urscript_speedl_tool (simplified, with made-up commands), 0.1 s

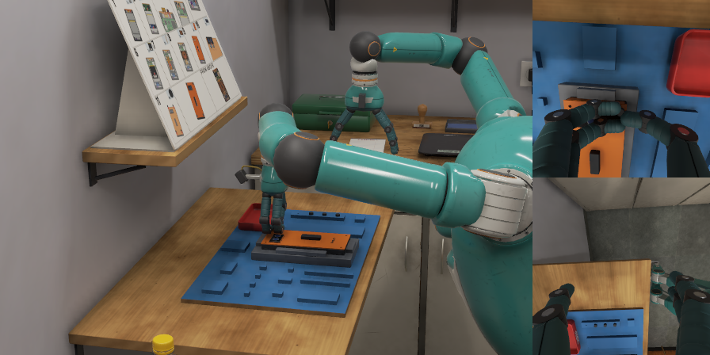R 218 571 2025, 0 100 1, 97 1 -24, 126, tips 0 -75 146, 12 74 147, -12 74 147. L 5 665 1711, -2 100 -5, 23 5 97, 0, tips 0 8 127, 12 -9 128, -12 -2 128. Base. Camera 1602, -1 30 95, 100 2 0

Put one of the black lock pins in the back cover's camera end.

right: speedl(in_tool([0.000, 0.000, 0.000, 0.00, 0.00, 0.00]), a=5)
right: rq_move(0)
right: set_thumb([0.000, 0.000, 0.000])
right: set_index([0.000, 0.000, 0.000])
right: set_middle([0.000, 0.000, 0.000])
left: speedl(in_tool([0.000, 0.000, 0.000, 0.00, 0.00, 0.00]), a=5)
left: rq_move(255)
left: set_thumb([0.000, 0.000, 0.000])
left: set_index([0.000, 0.000, 0.000])
left: set_middle([0.000, 0.000, 0.000])
set_base([0.000, 0.000, 0.00])
